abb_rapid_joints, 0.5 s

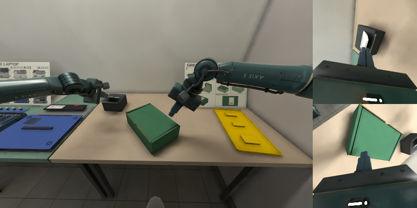R joints 111 40 -99 104 -70 66 -98, 468 -68 139, 14 40 -90, 30 85 43, 0. L joints 117 54 -119 99 -113 42 -38, 630 277 137, 76 -10 -64, -63 8 -77, 0. Torso joints 257. Base. Camera 119 0 407, 84 -1 -54, -1 -100 0
T_ROB_R: MoveAbsJ [110.6,39.6,-98.9,104.0,-70.2,65.6,-98.1], vmax, fine, tool0;
T_ROB_R: g_MoveTo 0.0;
T_ROB_L: MoveAbsJ [116.6,54.4,-119.0,98.6,-113.5,41.8,-38.5], vmax, fine, tool0;
T_ROB_L: g_MoveTo 0.1;
Set_torso [257.4];
Set_base [0.0,0.0,0.0];

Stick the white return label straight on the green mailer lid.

T_ROB_R: MoveAbsJ [118.2,40.5,-104.0,116.2,-79.0,62.2,-64.7], vmax, fine, tool0;
T_ROB_L: MoveAbsJ [124.9,55.9,-114.9,107.8,-99.1,45.7,-51.4], vmax, fine, tool0;
T_ROB_L: g_MoveTo 0.0;
Set_torso [256.4];
